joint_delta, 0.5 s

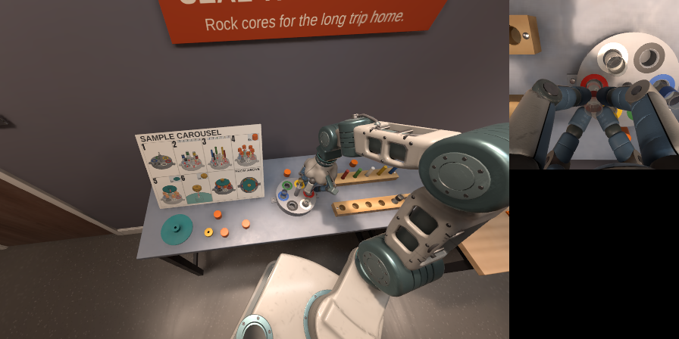R joints 9 -58 7 126 0 47 -35, 423 196 88, 0 0 -100, 12 99 0, 16, tips 0 -18 157, 17 0 157, 0 17 158, -18 0 157. Torso joints 553. Base. Head 31 55. Camera 2 200 714, 49 29 -82, 51 -86 0

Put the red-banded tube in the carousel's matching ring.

R499500520510500469500485t500509496i486500493m500484492r514500493
